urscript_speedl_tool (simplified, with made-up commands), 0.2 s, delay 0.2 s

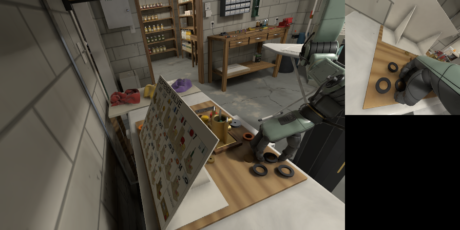R 279 443 360, -2 100 1, -98 -2 21, 45, tips 20 24 149, 31 88 150, 9 88 150, -14 48 79. Base. Camera 476, -7 55 83, 99 13 0

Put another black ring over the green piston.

speedl(in_tool([0.000, 0.000, 0.000, 0.00, 0.00, 0.00]), a=5)
rq_move(180)
set_thumb([-0.004, -0.009, 0.000])
set_index([0.000, -0.019, 0.000])
set_middle([0.000, 0.008, 0.001])
set_ring([0.000, 0.000, 0.000])
set_base([0.000, 0.000, 0.00])
